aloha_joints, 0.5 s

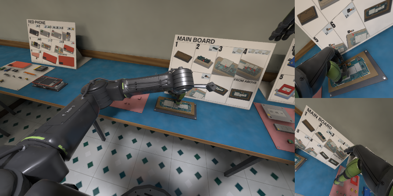R joints 113 43 -67 81 -102 101 -144, 533 -255 326, 0 0 -100, 100 0 0, 96, tips 15 -12 123, 21 106 124, 4 106 125, -13 107 122, -28 104 102. L joints 77 14 -75 94 41 -95 76, 535 -11 25, 0 -1 -100, -100 -8 0, 6, tips 18 -32 107, 18 -62 108, 6 -43 74, -10 -40 66, -21 -39 59. Torso joints 229. Base. Head 16 44. Camera 101 21 442, 69 20 -70, 27 -96 0
[1.344, 0.236, -1.309, 1.637, 0.722, -1.650, 1.331, 0.06, 0.018, -0.032, 0.107, 0.018, -0.062, 0.108, 0.006, -0.043, 0.074, -0.010, -0.040, 0.066, -0.021, -0.039, 0.059, 1.977, 0.742, -1.175, 1.420, -1.784, 1.770, -2.521, 1.00, 0.015, -0.012, 0.123, 0.021, 0.106, 0.124, 0.004, 0.106, 0.125, -0.013, 0.107, 0.122, -0.028, 0.104, 0.102, 0.229, 0.000, 0.000, 0.000, 0.278, 0.769]

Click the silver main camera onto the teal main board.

[1.339, 0.211, -1.339, 1.653, 0.714, -1.660, 1.380, 0.06, 0.018, -0.032, 0.107, 0.018, -0.062, 0.108, 0.006, -0.044, 0.074, -0.010, -0.040, 0.066, -0.022, -0.039, 0.059, 1.974, 0.744, -1.175, 1.424, -1.784, 1.768, -2.518, 1.00, 0.015, -0.012, 0.123, 0.021, 0.106, 0.124, 0.004, 0.106, 0.125, -0.013, 0.107, 0.122, -0.028, 0.104, 0.102, 0.231, 0.000, 0.000, 0.000, 0.278, 0.769]
